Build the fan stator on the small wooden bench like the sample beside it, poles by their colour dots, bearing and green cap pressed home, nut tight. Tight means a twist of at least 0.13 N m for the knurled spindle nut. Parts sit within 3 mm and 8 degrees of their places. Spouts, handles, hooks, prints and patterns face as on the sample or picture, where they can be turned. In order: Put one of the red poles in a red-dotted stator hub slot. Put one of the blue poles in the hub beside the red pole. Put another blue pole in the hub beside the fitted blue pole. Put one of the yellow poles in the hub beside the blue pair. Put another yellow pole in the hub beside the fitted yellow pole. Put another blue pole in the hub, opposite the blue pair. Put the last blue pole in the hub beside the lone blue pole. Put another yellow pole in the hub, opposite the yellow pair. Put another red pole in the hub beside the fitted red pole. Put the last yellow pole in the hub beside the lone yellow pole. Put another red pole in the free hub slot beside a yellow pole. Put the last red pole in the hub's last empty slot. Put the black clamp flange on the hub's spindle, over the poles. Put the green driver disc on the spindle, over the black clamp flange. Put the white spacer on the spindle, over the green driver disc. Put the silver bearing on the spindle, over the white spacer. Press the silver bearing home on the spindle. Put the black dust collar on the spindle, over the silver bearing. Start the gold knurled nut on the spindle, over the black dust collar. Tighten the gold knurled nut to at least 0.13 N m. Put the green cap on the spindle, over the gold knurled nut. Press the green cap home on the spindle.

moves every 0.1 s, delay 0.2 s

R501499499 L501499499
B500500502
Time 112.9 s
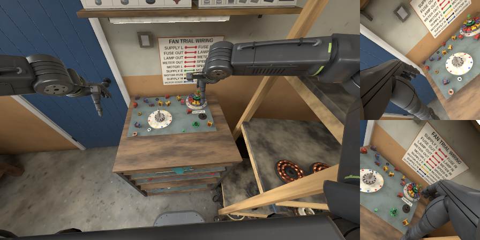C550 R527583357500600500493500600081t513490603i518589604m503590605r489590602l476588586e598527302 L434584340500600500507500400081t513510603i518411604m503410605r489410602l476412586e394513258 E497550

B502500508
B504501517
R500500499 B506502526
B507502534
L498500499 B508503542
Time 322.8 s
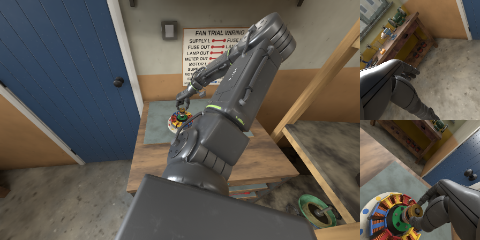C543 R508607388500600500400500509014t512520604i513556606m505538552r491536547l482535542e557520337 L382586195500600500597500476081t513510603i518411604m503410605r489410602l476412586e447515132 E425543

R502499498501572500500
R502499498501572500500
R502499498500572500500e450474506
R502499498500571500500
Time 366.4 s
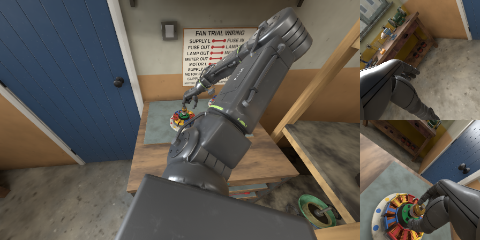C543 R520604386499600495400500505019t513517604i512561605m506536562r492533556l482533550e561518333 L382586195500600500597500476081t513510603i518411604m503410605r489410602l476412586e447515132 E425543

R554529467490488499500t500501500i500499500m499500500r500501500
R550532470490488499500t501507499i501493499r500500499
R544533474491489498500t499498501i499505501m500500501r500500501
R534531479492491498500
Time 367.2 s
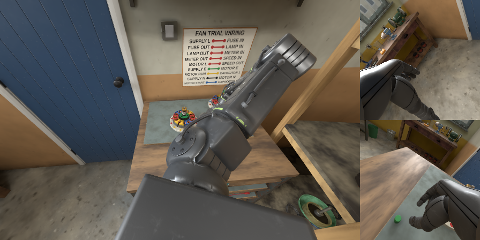C543 R549621368504597476402499482014t512521604i513558605m505536562r492534556l482533550e568529333 L382586195500600500597500476081t513510603i518411604m503410605r489410602l476412586e446515132 E425543

hold
R501501499
hold
hold
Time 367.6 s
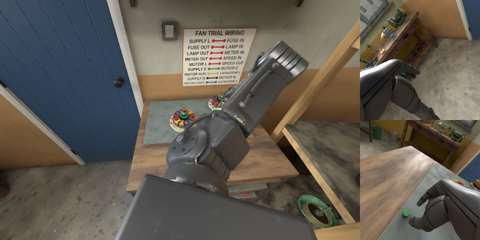C543 R551625367505597474402500481014t512520604i513558605m505536562r492534555l482533550e568532334 L382586195500600500597500476081t513510603i518411604m503410605r489410602l476412586e447515132 E425543

hold
R500507496
R500515492
R500519490
R500518491
R501514493e503509500
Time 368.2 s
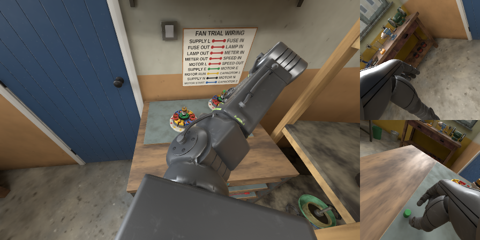C543 R551627366505597475402500481014t512520604i513558605m505536562r492534555l482533550e568533335 L382586195500600500597500476081t513510603i518411604m503410605r489410602l476412586e447515132 E425543

R501509495t500503500i500498500e503507499
R501505497t500505500i500496500
R501503498t500505500i500496500
Rt500504500i500496500
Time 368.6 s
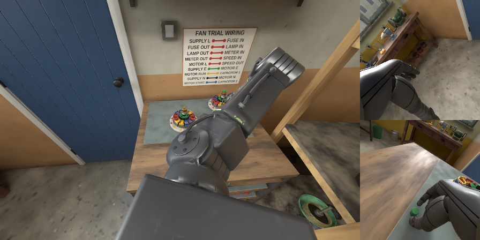C543 R551632364505597474402500481014t512521605i513558605m505536562r492534555l482533550e569535335 L382586195500600500597500476081t513510603i518411604m503410605r489410602l476412586e447515132 E425543

Rt500504500i500496500
Rt500504500i500495500
Rt500505500i500495500
R500499499t500502499i500497499
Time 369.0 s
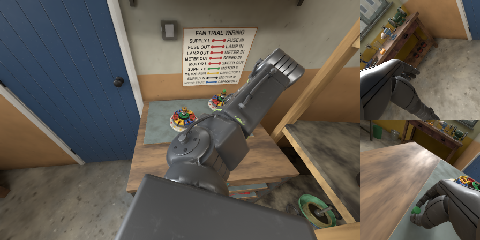C543 R551633364505597475402500481006t513527605i513553605m505536562r492534555l482533550e569536335 L382586195500600500597500476081t513510603i518411604m503410605r489410602l476412586e447515132 E425543

Rt501507497i501493497m500500498r500500499l501500499
R500496499t501509497i501492497m500500497r500500497l501500498
R500490499
R499479500i501492498m500500497l500500498
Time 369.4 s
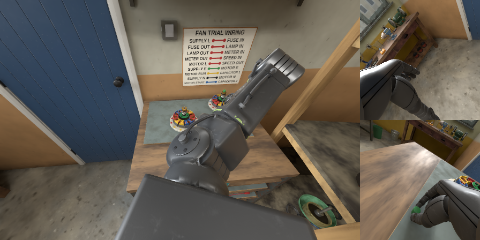C543 R551633364505597475402500481003t512528604i513551605m505537562r492534555l482533550e569536335 L382586195500600500597500476081t513510603i518411604m503410605r489410602l476412586e447515132 E425543

R496468502500502500500r500500498l500500498
R490458507500503500500m500500497r500500498
R483450512500505500500
R474447518500506500500m500500497r500500498l500501498
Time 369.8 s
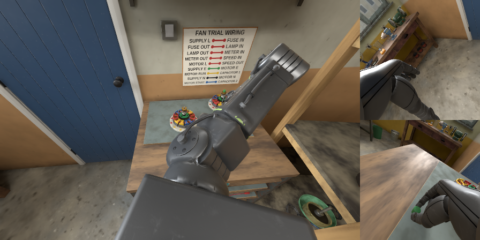C543 R551628364505597475402500481003t513529604i513551605m506537558r492533552l482533547e569532333 L382586195500600500597500476081t513510603i518411604m503410605r489410602l476412586e447515132 E425543

R466448524500507501500e489476497
R460453529500507501500e486482503
R455460532500507501500m500500498r500501498l500501498e484488509
R451467535500507501500e480494515
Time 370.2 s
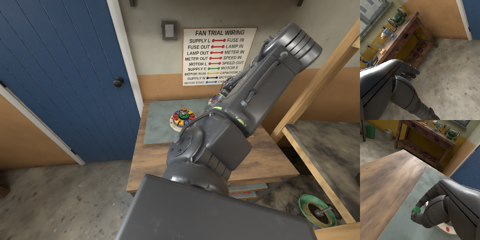C543 R544612369504597475401501487003t513528604i513551605m506537555r492533550l482534545e566522331 L382586195500600500597500476081t513510603i518411604m503410605r489410602l476412586e447515132 E425543

R448474537500506501500e478499519
R449482536500506501500
R452489534500506501500m500501499r500501499
R460498529500505501500
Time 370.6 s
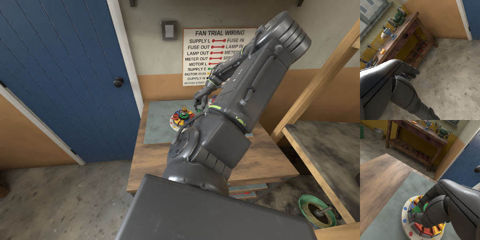C543 R528600380502597474400501494003t513528604i513551605m506537553r492534548l482535543e560519335 L382586195500600500597500476081t513510603i518411604m503410605r489410602l476412586e447515132 E425543

R469506522500504501500
R480511515501503501500
R489512508
R496510502
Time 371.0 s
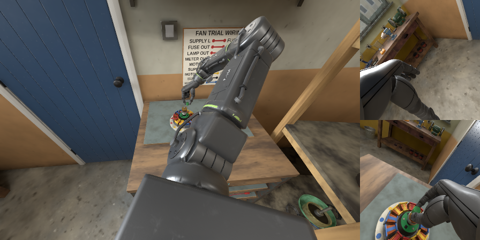C543 R514598390501596473400500499003t513528604i513551605m506538552r492535547l482535543e553522342 L382586195500600500597500476081t513510603i518411604m503410605r489410602l476412586e447515132 E425543

hold
hold
hold
hold
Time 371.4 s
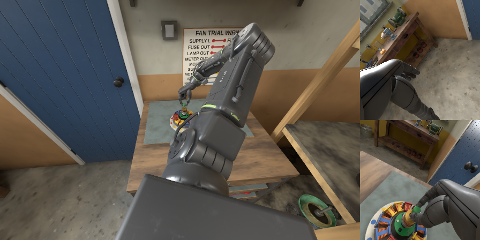C543 R511602392500597474400500501003t513528604i513551605m506538552r492535547l482535543e551525344 L382586195500600500597500476081t513510603i518411604m503410605r489410602l476412586e447515132 E425543

R502502499t501511496i502490496r499501500
R503505499i502489496
R502507499t501512496i502489496
R502507499t501509498i501491498
R501506499t500503499i500497499
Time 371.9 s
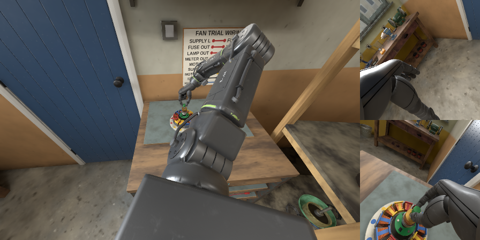C543 R511603392500597474400500501003t513529604i513551605m506538552r491536547l482535543e551525344 L382586195500600500597500476081t513510603i518411604m503410605r489410602l476412586e447515132 E425543

Rt500499500i500501500
Rt500499500
R501498499t500498500i500502500
R501494499t500498500i500502500
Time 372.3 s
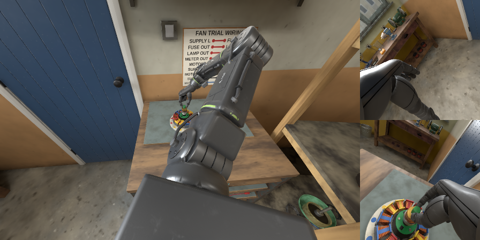C543 R512605392499597474400500501004t512528604i513552605m506538552r491536547l482535543e551526345 L382586195500600500597500476081t513510603i518411604m503410605r489410602l476412586e447515132 E425543

R501491499t500498500
R500490498t500498500m500499503r500499502l500499502
R500491497t501503500i500497500m499499510r500498508l501498507
Rt500505500i500495500
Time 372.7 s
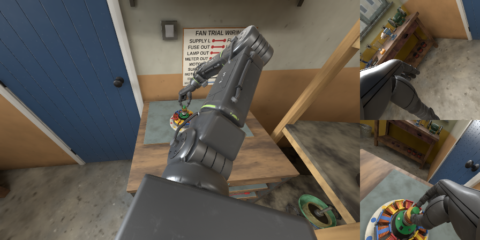C543 R512604392500597474400500501008t512525604i513554605m506538552r491536547l482535543e551526344 L382586195500600500597500476081t513510603i518411604m503410605r489410602l476412586e447515132 E425543

R500495498i500495500
R500498499t500504500i500495500
Rt500504500i500495500
Rt500504500i501494500
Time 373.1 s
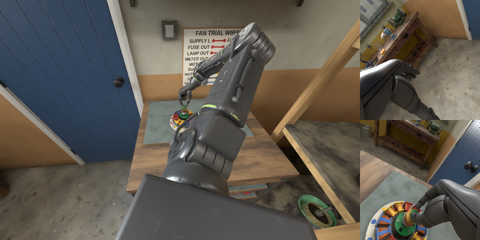C543 R511602392500597474400500501002t512529604i513550606m505537562r491534555l482533549e551525344 L382586195500600500597500476081t513510603i518411604m503410605r489410602l476412586e447515132 E425543

Rt500504500i501494499
Rt500504500
Rt500503499i500496499
Rt501504498i501494498m500500498r500500499l500500499
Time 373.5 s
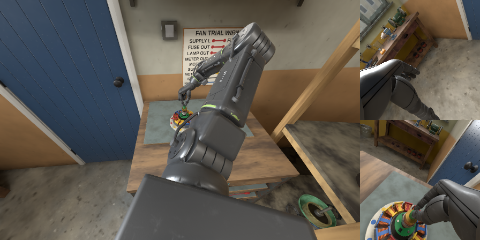C543 R511602392500597474400500501000t513533605i514544606m505537562r491534555l482533550e551525344 L382586195500600500597500476081t513510603i518411604m503410605r489410602l476412586e447515132 E425543

Rt501504498m501500497r500500498l500500498
R501502498r500500497
R501507498m500500497l500500498
R501512499r500501498l500501498
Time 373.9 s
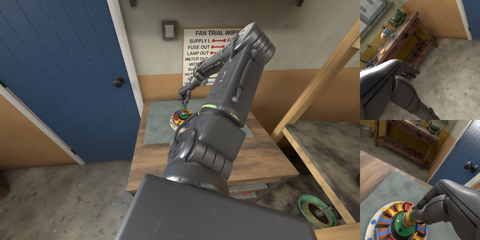C543 R511602392500597474400500501000t513533604i514542605m505537561r491534554l482533549e551525344 L382586195500600500597500476081t513510603i518411604m503410605r489410602l476412586e447515132 E425543

R501514499t501507498i501494498
R501515499t501509497i501493497
R501514500499500499500m500500499r500500499
R501513500
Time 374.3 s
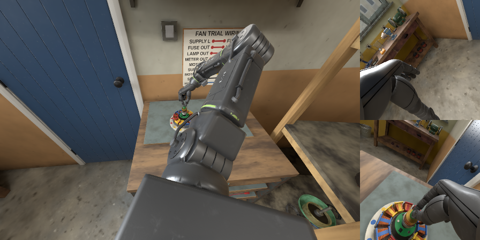C543 R511603393499597475400499501000t513533604i514541605m505537558r491535551l482534546e551526345 L382586195500600500597500476081t513510603i518411604m503410605r489410602l476412586e447515133 E425543

hold
hold
hold
R501500501
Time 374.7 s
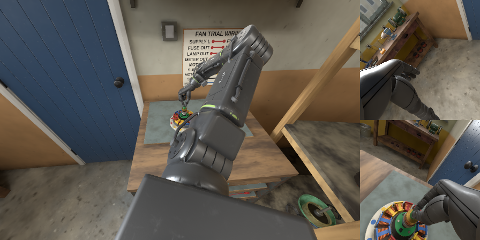C543 R511603393499597475400500501000t512532604i514541605m505537557r491535551l482534546e551526346 L382586195500600500597500476081t513510603i518411604m503410605r489410602l476412586e447515133 E425543

R501498500t501509498i501493498
R501497499t501504498i501498499m500500501r500500501
R501496499t500496500i499508501m500500504r500499502l500500501
Rt500490500i498515501m500500505r500499504
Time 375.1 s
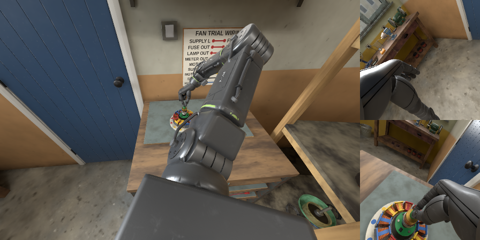C543 R511603392500597474400500501000t513533605i514541605m505537557r491535551l482534546e551525345 L382586195500600500597500476081t513510603i518411604m503410605r489410602l476412586e447515132 E425543

Rt500491500i498516501m500500504r500500504l500500501
Ri499509499r500500502l500500501
Rr500500501l500500501
Rl500500501
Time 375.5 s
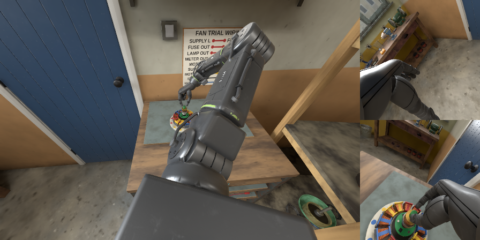C543 R511602392500597474400500501009t513524604i513554606m505537562r492534555l481534547e551524344 L382586195500600500597500476081t513510603i518411604m503410605r489410602l476412586e447515132 E425543

Rl501499502
R501501498l501499502
R502502499
R502505499
R502507499
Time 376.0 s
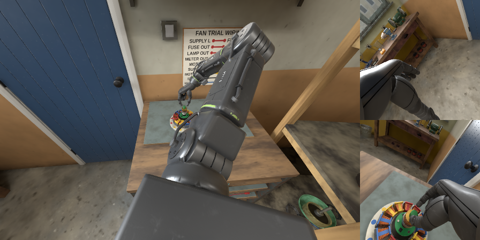C543 R511602392500597474400500501011t513523604i513556605m505537562r492534555l482533550e551524344 L382586195500600500597500476081t513510603i518411604m503410605r489410602l476412586e447515132 E425543

R501507499t500504500i500495500
R501505499
R501503499t500504500i501494500
R501502499t500504500i501496500
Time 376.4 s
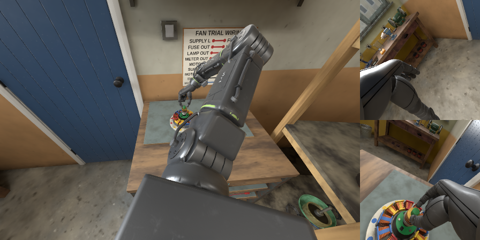C543 R511605392500596474400500501008t513525604i513553606m505537562r492534555l482533550e551526344 L382586195500600500597500476081t513510603i518411604m503410605r489410602l476412586e447515132 E425543

Rt500502500i500499499
R501500499t500503499i500494498
R501499499t500507497i501489496m500500498r500500498l500500498
R501498499t501511496i502486495m500500497
R501497499i502487496r500500497l501500498
Rm500500497l501500498
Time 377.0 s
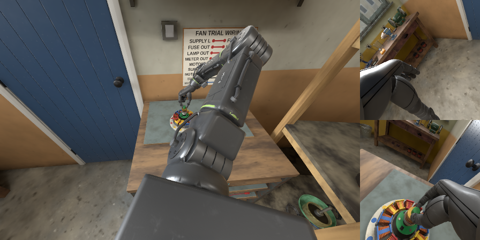C543 R511605392500597474400500501004t513527604i513551605m505537562r492534555l482533549e551526345 L382586195500600500597500476081t513510603i518411604m503410605r489410602l476412586e447515132 E425543

Rr500500498
Rm500500497r500500498l500500498
hold
Rm500500497r500500498l500500498
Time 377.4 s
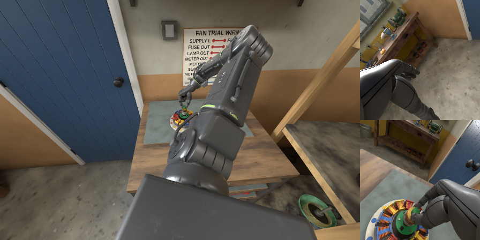C543 R512605392500597474400500501004t513527604i513550606m505537558r492533552l483533547e551526345 L382586195500600500597500476081t513510603i518411604m503410605r489410602l476412586e447515131 E425543

Rt501508498i502491497m500500498
R501499499t500503499i500497499m500500501r500501500l501500500
Rt500499500i500501500r500500501l500500501
R501500498t500499500
Rt500498500i500501500
Rt500497500i500502500
Rt500494500i499507499m500500501r500500501l500500501
Rt500493500i500509499m500500502r500500503
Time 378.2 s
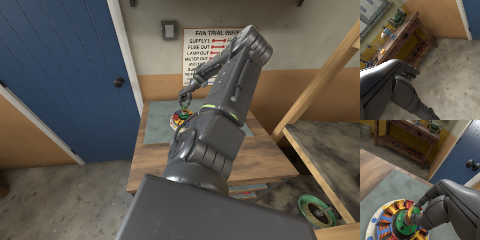C543 R512605392500597474400500501007t513525604i513553606m505537557r492533551l482533546e551526345 L382586195500600500597500476081t513510603i518411604m503410605r489410602l476412586e447515132 E425543

Ri500507500l500500501
R501498499i500503500m500500502r500501503l500500501
R501492499m500499503r500500501l500500501
R502483499500501500500t500497501i500502500m500499503r500500501l500500501
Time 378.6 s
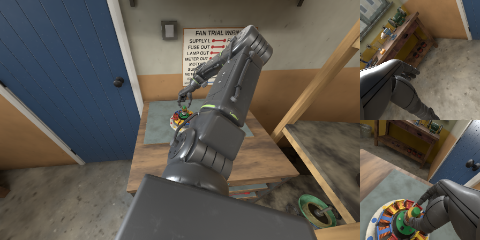C543 R511605392500597474400500501018t513519604i513561605m505537559r492533553l482533547e551526345 L382586195500600500597500476081t513510603i518411604m503410605r489410602l476412586e447515132 E425543

R505470499500505500500t500492500i500508500m500500502r500500501l500500501
R509459499500511500500t500487500i500513500l501500503
R519450499500516500500t500484500i500516500
R530446499500520501500t500482500i500517500
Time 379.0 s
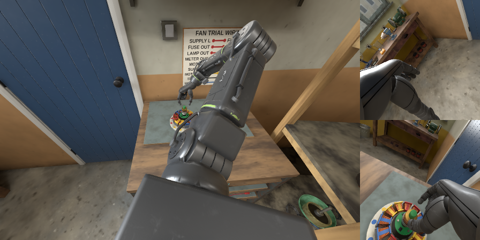C543 R512599392499597474400500504026t513513604i513566605m505536562r492533555l482533548e551524343 L382586195500600500597500476081t513510603i518411604m503410605r489410602l476412586e447515131 E425543

R542451499500521501500t500484498i500515498
R548461500500521501500t500490498
R548475500500518500500
R544487500500515500500i500501500
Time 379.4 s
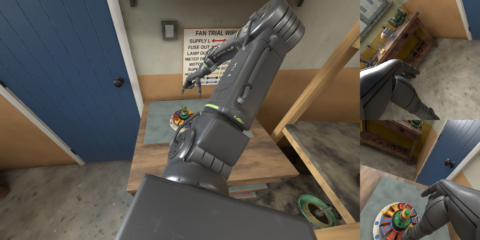C543 R521583392493597475403500525057t513492604i513587604m505537562r492534555l482533550e555514335 L382586195500600500597500476081t513510603i518411604m503410605r489410602l476412586e447515132 E425543

R533497500500511500500
R523503500500508500500
hold
hold
